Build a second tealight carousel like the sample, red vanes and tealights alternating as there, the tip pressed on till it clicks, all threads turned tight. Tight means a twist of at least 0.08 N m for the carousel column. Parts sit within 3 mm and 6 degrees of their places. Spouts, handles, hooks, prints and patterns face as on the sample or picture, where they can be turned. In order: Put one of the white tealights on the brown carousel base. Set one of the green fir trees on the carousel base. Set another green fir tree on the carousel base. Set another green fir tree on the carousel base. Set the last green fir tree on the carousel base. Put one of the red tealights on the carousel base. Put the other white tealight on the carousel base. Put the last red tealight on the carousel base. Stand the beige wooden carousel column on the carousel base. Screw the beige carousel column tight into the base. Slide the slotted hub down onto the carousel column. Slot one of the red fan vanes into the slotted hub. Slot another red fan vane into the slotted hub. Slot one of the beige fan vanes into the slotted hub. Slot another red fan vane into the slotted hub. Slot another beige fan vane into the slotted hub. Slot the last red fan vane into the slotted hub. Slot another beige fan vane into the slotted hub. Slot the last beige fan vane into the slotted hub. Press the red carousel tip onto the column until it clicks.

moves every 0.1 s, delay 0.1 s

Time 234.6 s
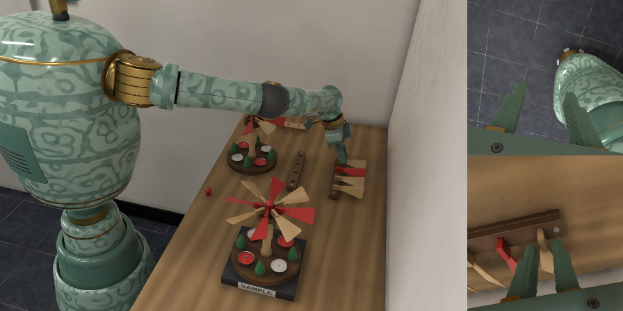C536 R592701518536593488531500595018e523624477 L327713566500600500597500474043e400655565

R500499500500500500483
hold
hold
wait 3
R500491500
R500481500500498500500
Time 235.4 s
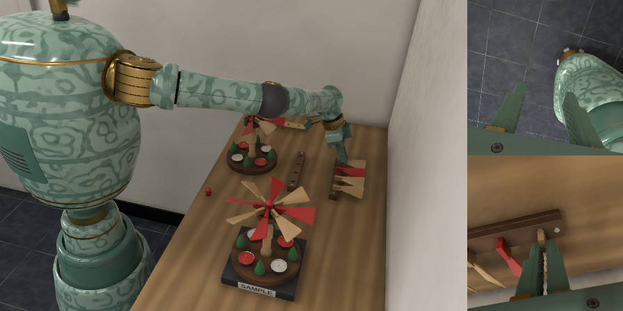C536 R592701518536593488531500595006e523624477 L327713566500600500597500474043e400655565

R499467500500494500500
R496458501500491501500
R491451503501488501500
R485448504501486501500
R477450505500486501500
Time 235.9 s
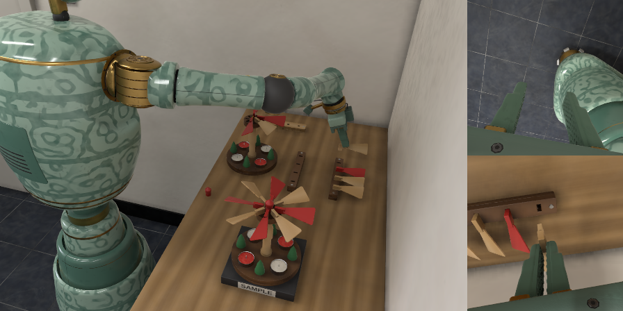C536 R590684519536593493519500598006e526614468 L327713566500600500597500474043e400655565

R469454508499486501500
R461460510500486500500
R453466511500485500500
R446473512500484500500
R441478514500484499500
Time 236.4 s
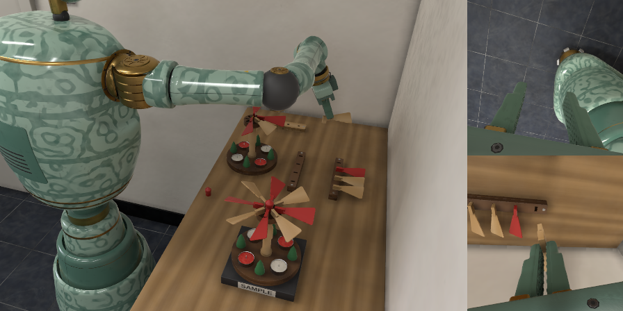C536 R573661523537593503493499600006e525605455 L327713566500600500597500474043e400655565

R438481515500484499500
R437482515500483499500
R438486515500484499500
R440493514500485498500
R450505512500486498500
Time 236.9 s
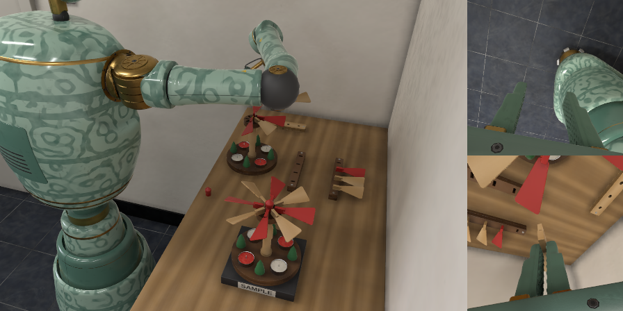C536 R542651531537592514464500593006e525602451 L327713565500600500597500474043e400655565

R463515509500488499500
R479520505500492500500
R491519503500496500500
R497512501
R499505500
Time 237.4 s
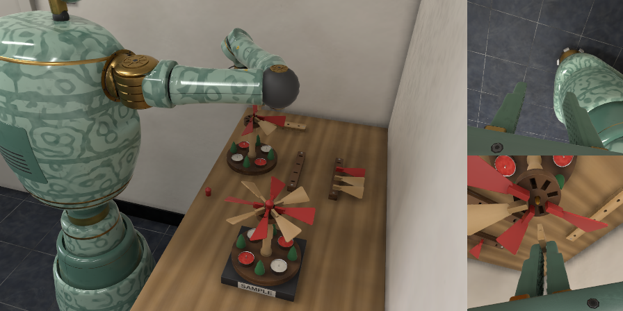C536 R525659536536591521449501586006e525604455 L327713565500600500597500474043e400655565

hold
hold
hold
R499500500
R498501500501500501500
R498503499502500501500
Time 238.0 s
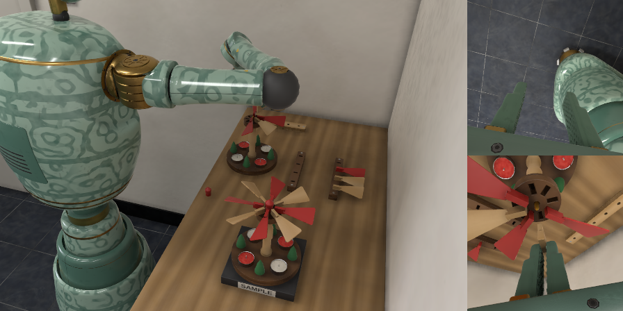C536 R525660536536591521449500586006e525605455 L327713566500600500597500474043e400655565

R499505499
R499505500
R499506500
R499506500
R500505500
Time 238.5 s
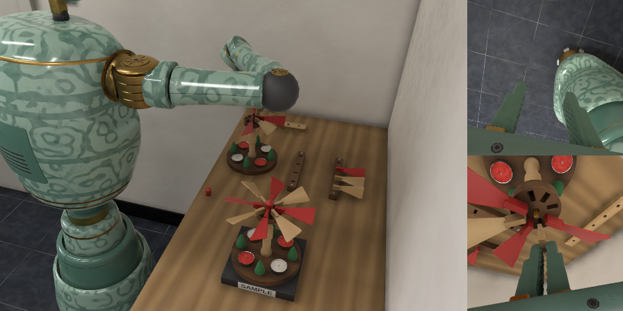C536 R525662536536591522449499586006e525606454 L327713566500600500597500474043e400655565

R500505500
R500505500
R499506499
R499506499
R499506499
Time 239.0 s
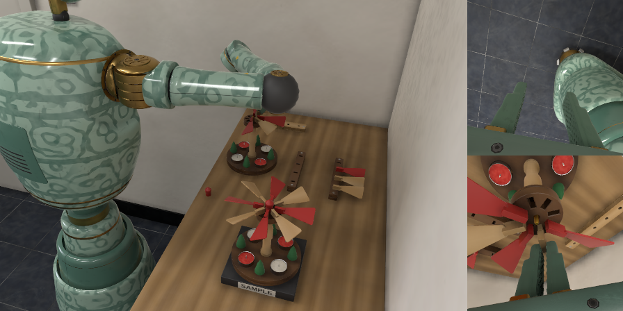C536 R525665536536591523449499586006e525607455 L327713566500600500597500474043e400655565

R499508499
R499509499
R499509499
R499510499
hold
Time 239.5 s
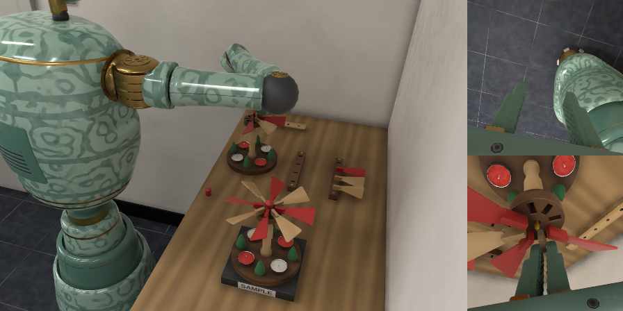C536 R525667536536590523449499586006e525608455 L327713565500600500597500474043e400655565

hold
R499507498499501502500
hold
R498507498499500502510
R499505499499500502504
R500500500499500501500
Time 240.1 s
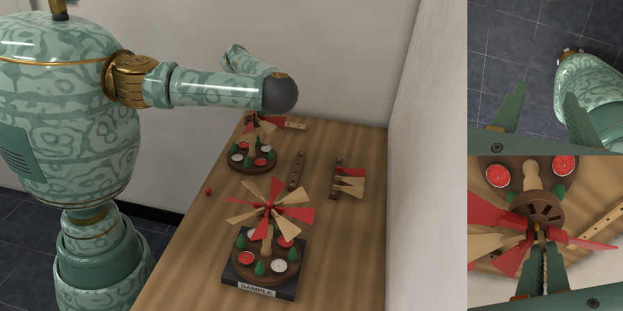C536 R525668536536590523449499586015e525608455 L327713565500600500597500474043e400656565

R500496500
hold
hold
hold
hold
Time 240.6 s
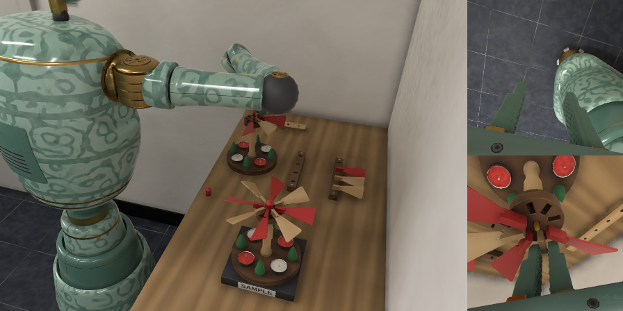C536 R525667536536591522449499586010e525608455 L327713566500600500597500474043e400655565

hold
R501487498500502501500
R505475497500505501500
R516474493499507501500
R529481487499510502500
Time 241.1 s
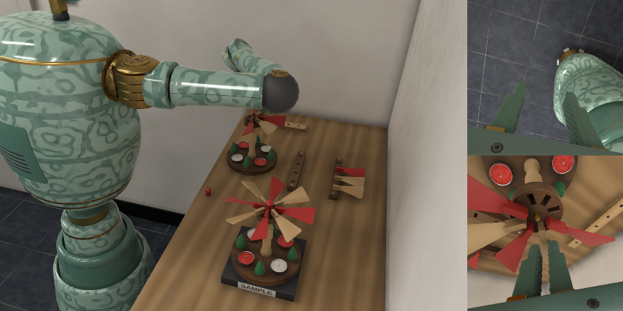C536 R526662535535591521452498587010e525606454 L327713566500600500597500474043e400655565

R544492481499513502500
R553500477499515502500
R557508475499517502500
R559512475499518502500
R559515475499517501500e500500499
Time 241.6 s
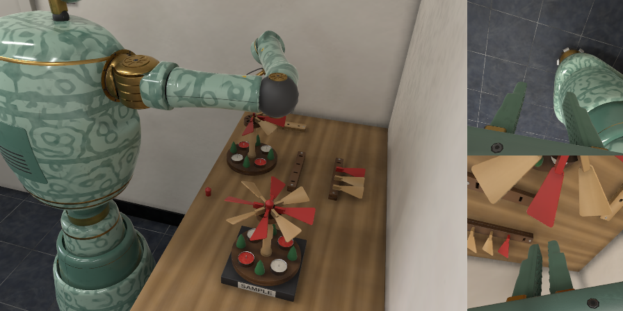C536 R548659525535593511474498596010e524605447 L327713565500600500597500474043e400655565

R557517475499517500500
R552520477500516500500
R546526480500516500500
R539532484499515499500
R531538486499514499500
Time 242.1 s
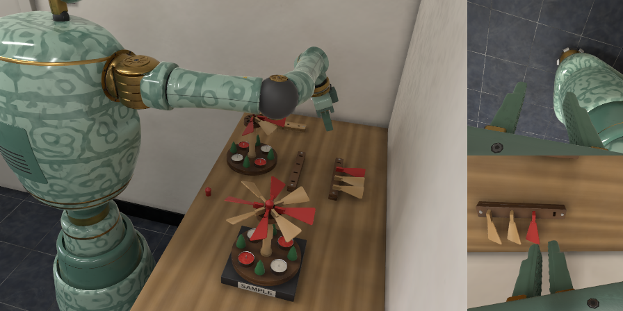C536 R576669512534594500504499600010e524607449 L327713565500600500597500474043e400656565

R522545489499513499500
R515548492499513498500
R508544496500511498500
R503536499500508498500
R500521500500504499500
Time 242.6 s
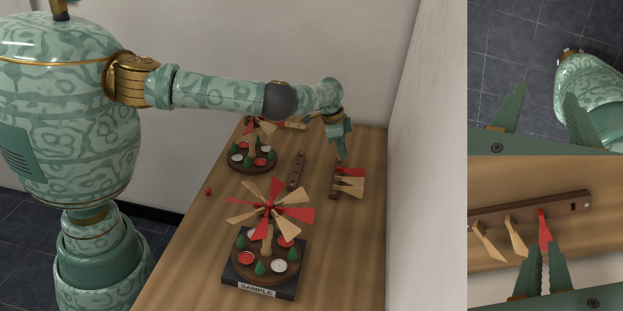C536 R587691507535593490527501596010e525615460 L327713566500600500597500474043e400656565

hold
R499500500
hold
R500501500500500500508
R500506500
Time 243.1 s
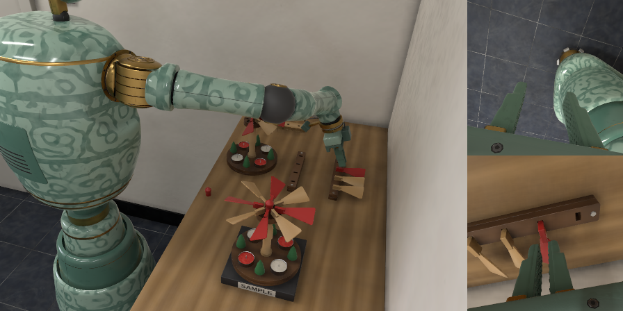C536 R588696507535593488531500595010e525618462 L327713566500600500597500474043e400656565

R500510500501500499500
R500510499
R500507499
R500503500
hold
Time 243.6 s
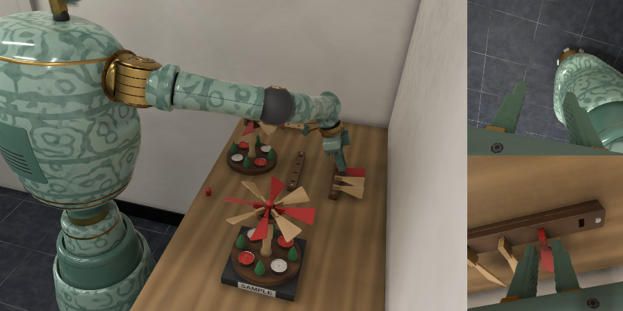C536 R588700507536593489531499595018e525620463 L327713565500600500597500474043e400656565

hold
hold
R500500500500500500483
hold
hold
hold
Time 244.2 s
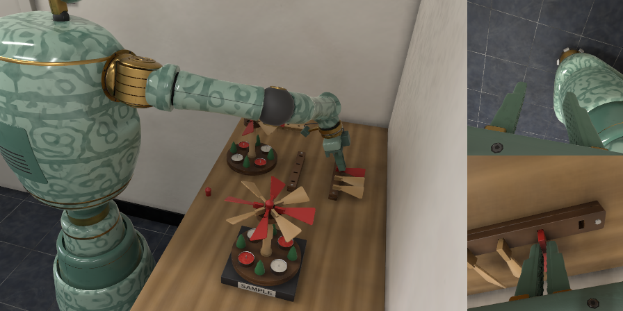C536 R588701507536593489531499595006e525620463 L327713566500600500597500474043e400656565

hold
hold
R500492500500501500500
R500482500501504501500
R498470500506514502500
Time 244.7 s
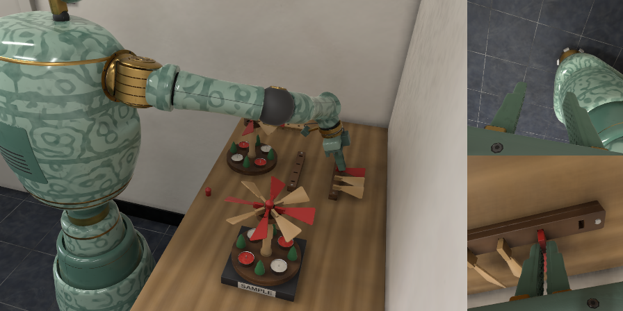C536 R588699507536593489532499595006e525619462 L327713566500600500597500474043e400656565

R496461501510525504500
R493451502513535506500
R488445504514541507500
R482444505513544508500
R475446507511544509500
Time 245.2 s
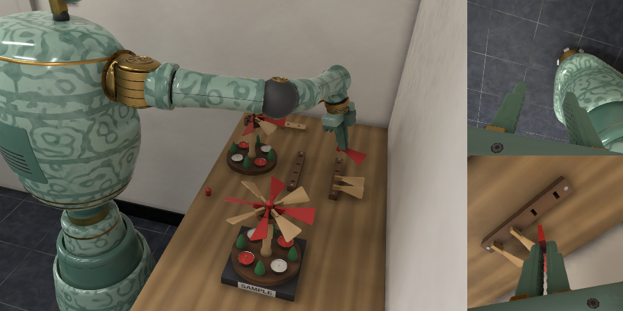C536 R585679508524597492572488569006e526612458 L327713566500600500597500474043e400656565

R468452510509543509500
R462459513507543509500
R454467515505544510500
R447474516504545511500
R443479517502546512500
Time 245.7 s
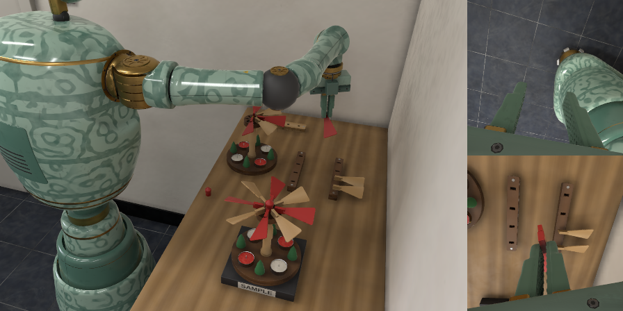C536 R568655514504600497600496496006e525605455 L327713566500600500597500474043e400656565

R441483518501546512500
R440484519498546513500
R440485519496546513500
R440488519495545514500e501503506
R441494518494544514500
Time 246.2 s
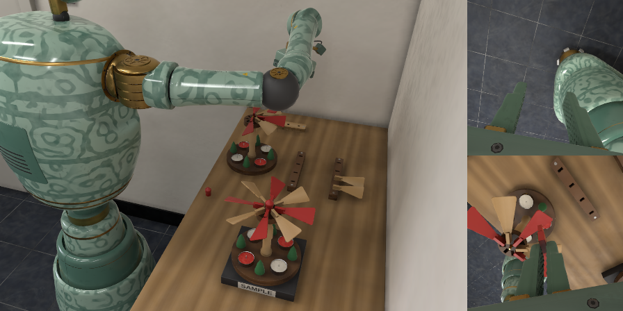C536 R538646524483599503563513423006e525605455 L327713566500600500597500474043e400656565

R447504516492540514500
R455514514491536513500
R467526511491533512500
R478533507492530511500
R489529503494520508500
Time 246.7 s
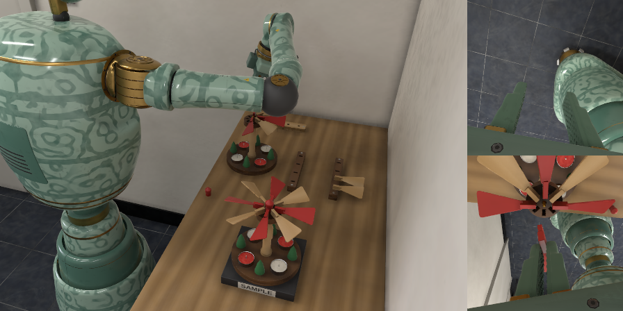C536 R513650532465593508496507400006e525611457 L327713566500600500597500474043e400656565

R496520500497510504500
R499511500
R499504500500501500500
hold
R500500500
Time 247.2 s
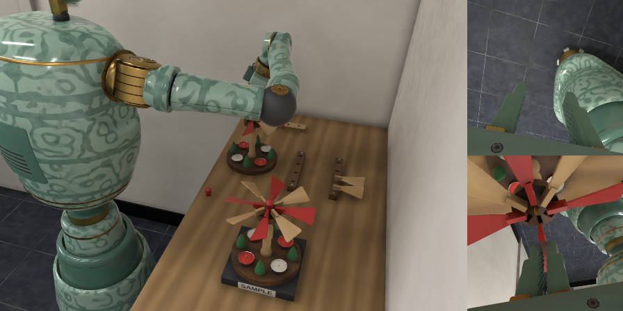C536 R511659533460591510476500403006e525616456 L327713566500600500597500474043e400656565

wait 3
R498501500499500500500
R497502501497500501500
R498504501
R499505501
R499506500
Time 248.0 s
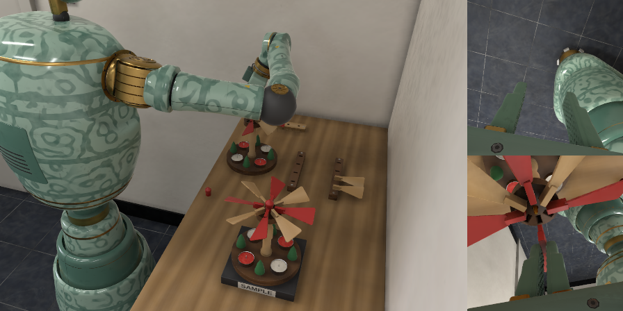C536 R510660533459591508476497403006e525616458 L327713566500600500597500474043e400656565

R499506499
R500506499
R500505500
R500505500
R499505500
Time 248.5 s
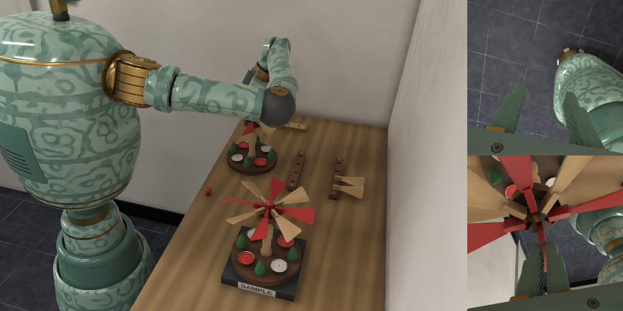C536 R510663533459591508476497403006e525618457 L327713566500600500597500474043e400656565

R500505500
R501506500
R501509499
R501511499
R501512499
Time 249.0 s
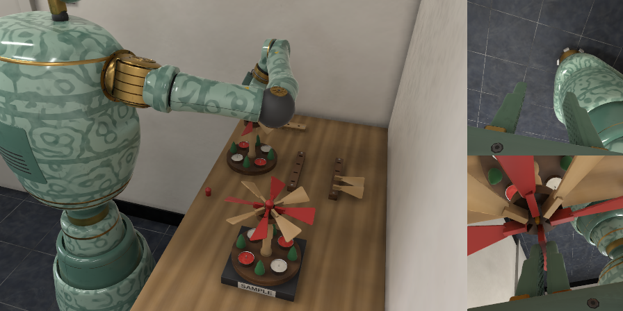C536 R510665534459591508477498403006e525618458 L327713565500600500597500474043e400656565

R501500500500500500500
R502500499
hold
hold
hold
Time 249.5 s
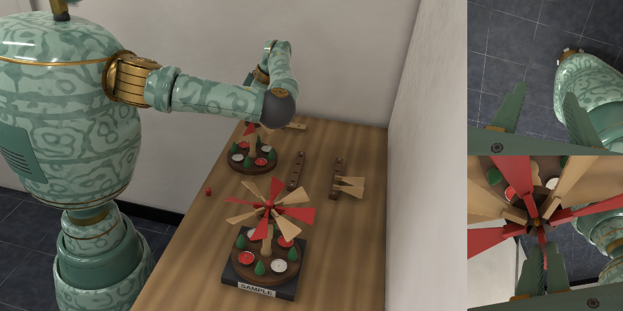C536 R510665534458590508476498403006e525618457 L327713566500600500597500474043e400656565

hold
hold
R501500499500500503500
R502500499501500507500
R502501499502500508500
R502504499501500504500
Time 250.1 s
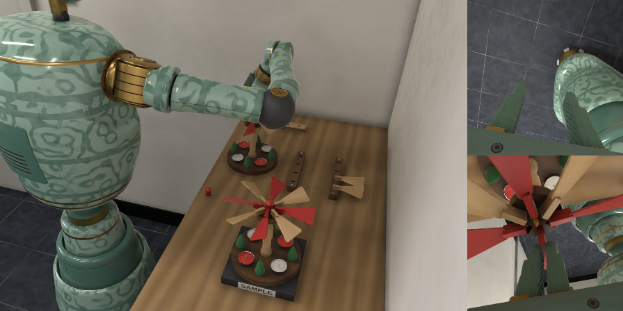C536 R510665533454588509477498403006e525619457 L327713566500600500597500474043e400656565

R501507500
R500509500
R500511500
R501509500
R501509499
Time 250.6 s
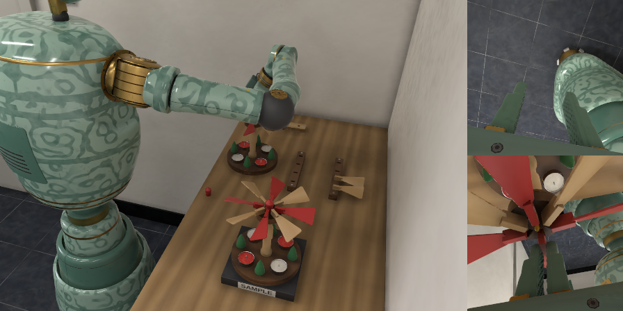C536 R510667533451586510477498403006e524620457 L327713566500600500597500474043e400656565

R501509499
R501510499
hold
R502510499
hold
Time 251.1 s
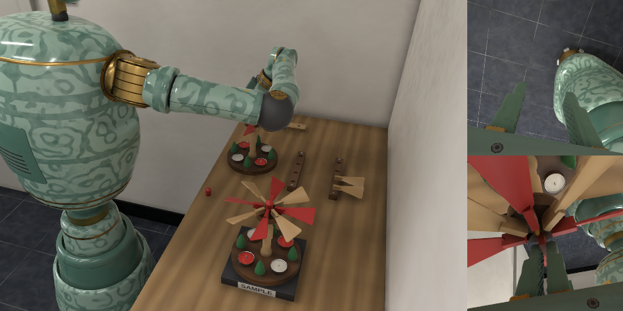C536 R510668533450586511477498403006e524620457 L327713565500600500597500474043e400656565

hold
R502505501499507499500
R502501503499513499500
R502500502500511499500
R501500501
hold
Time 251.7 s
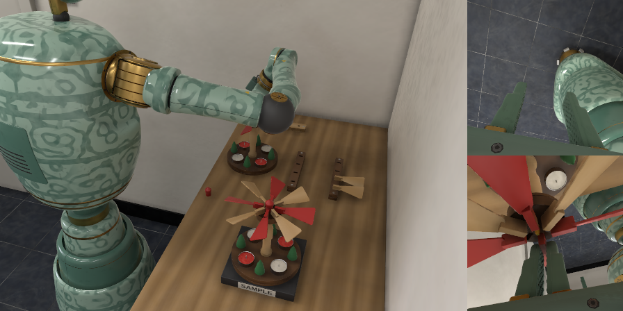C536 R510668534452586516466498406006e524620454 L327713566500600500597500474043e400656565

hold
hold
R500500500500500499510
R500500500500500499504
hold
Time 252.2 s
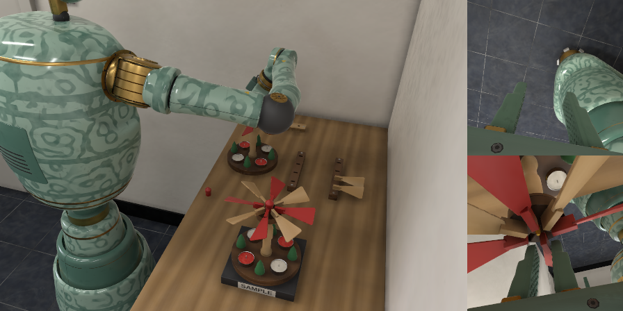C536 R511668534452586516465498406016e524620454 L327713566500600500597500474043e400656565

hold
hold
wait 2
R502488498502494497500
R506476496505487494500
R515473489509478490500
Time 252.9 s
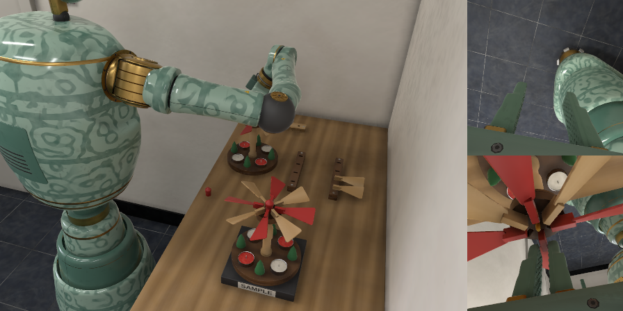C536 R511664534454588515470501405010e524619454 L327713566500600500597500474043e400656565

R525480482511471487500
R536490475512464485500
R542498471511459483500
R544503470510456483500
R544507470508455483500
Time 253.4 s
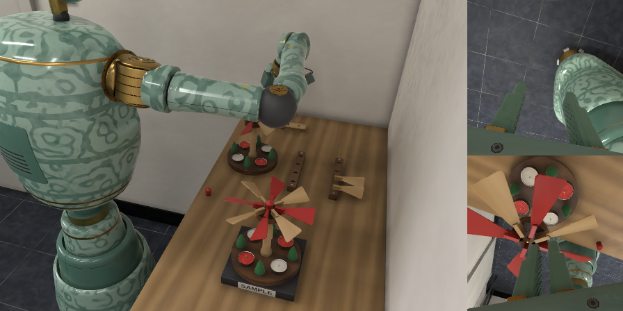C536 R528658522470595510532520407010e524612448 L327713566500600500597500474043e400656565

R544509469506455484500
R545509469504454485500
R545509470502454486500
R544509470500454486500
R544511470498453486500
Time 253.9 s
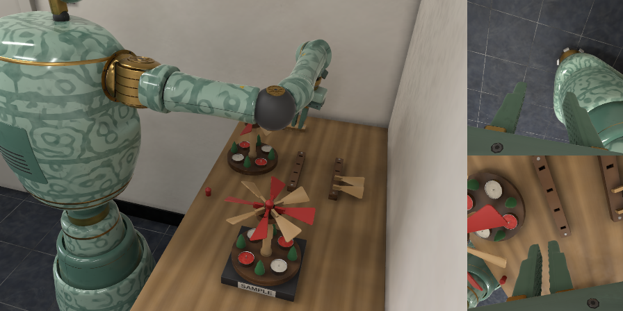C536 R551663506492600503593509464010e522609441 L327713565500600500597500474043e400656565

R543513470496453487500
R541518472494454488500
R538523474492454489500
R534530478490455490500
R529537481488455490500
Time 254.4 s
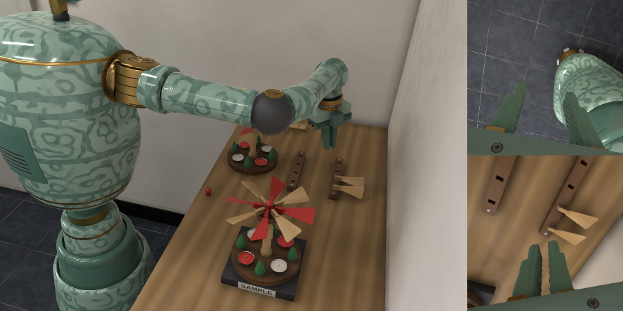C536 R572672491514599495589490545010e520609437 L327713565500600500597500474043e400656565

R522543486486455490500
R515545491485457491500
R508540495487466494500
R503531498491477496500
R500517500496488498500
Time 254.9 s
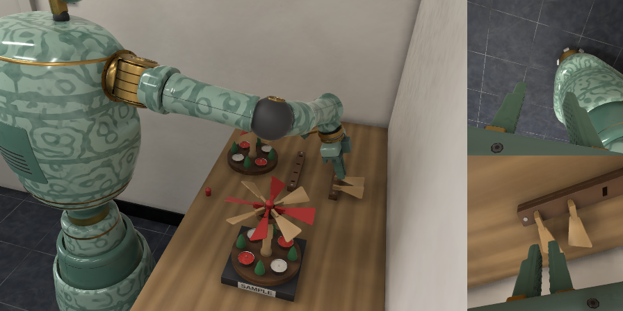C536 R581693485533594489537498593010e521614438 L327713566500600500597500474043e400656565

hold
hold
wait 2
R500500500
R500504500500500499507
R500512500
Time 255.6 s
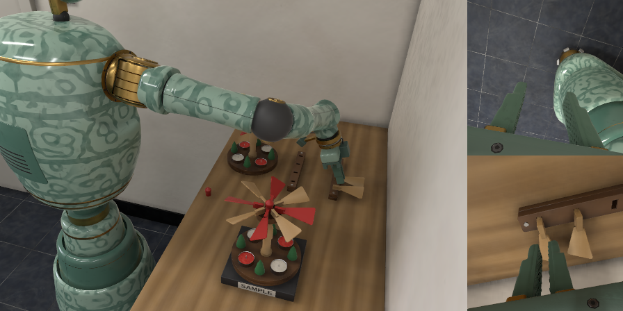C536 R581695485535593489531500595010e521615439 L327713566500600500597500474043e400656565

R500515500500501500500
R500512500500501500500
R500506500
hold
hold
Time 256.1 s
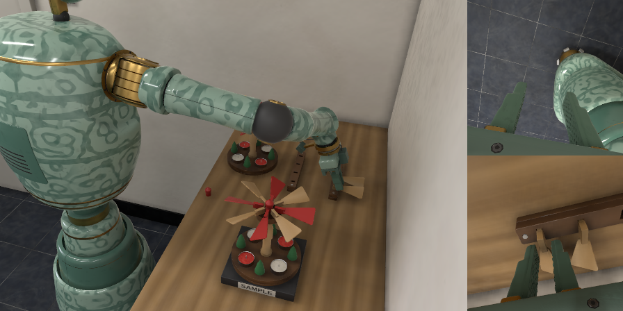C536 R581701485536593488531500595017e521617441 L327713565500600500597500474043e400656565

R499500500500500500483
hold
hold
R500499500
hold
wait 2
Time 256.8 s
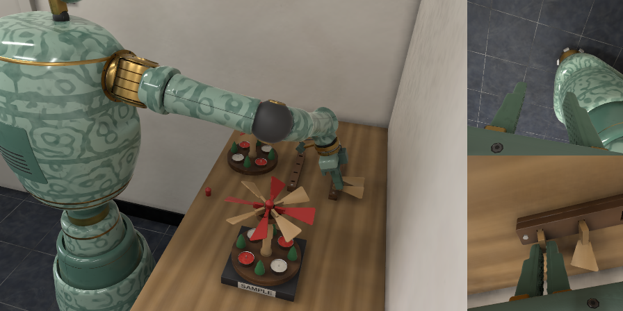C536 R581701485536593488531500595006e521617441 L327713566500600500597500474043e400656565

hold
R500492500
R500482500501503500500
R498467500504513502500
R494458502507524505500
R488451505508531506500
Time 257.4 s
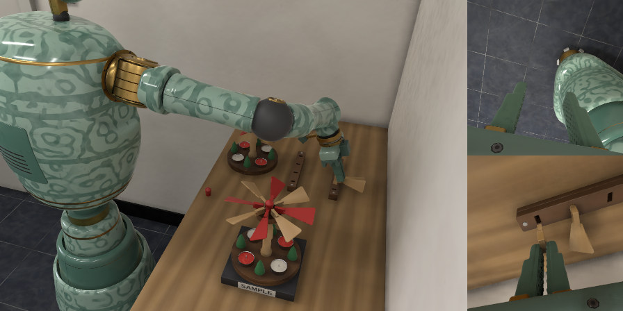C536 R581692485533594488543497590006e521615439 L327713565500600500597500474043e400656565

R483448509508535507500
R477451512506535507500
R472458515505534506500e503491506
R465466520503534506500e504492510
R458471524502536506500
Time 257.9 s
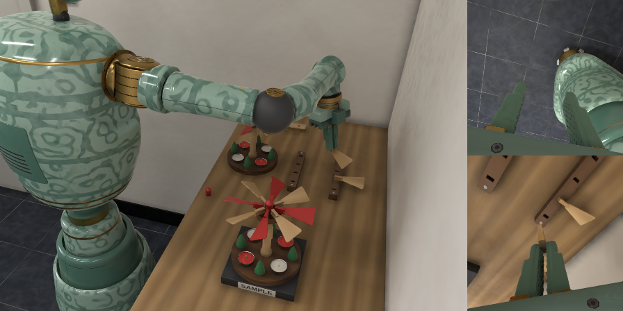C536 R570668491514598486587494549006e521610439 L327713566500600500597500474043e400656565

R451477529501538506500
R447481531499540506500
R445483533497541507500
R444484533496542507500
R443486533494542506500
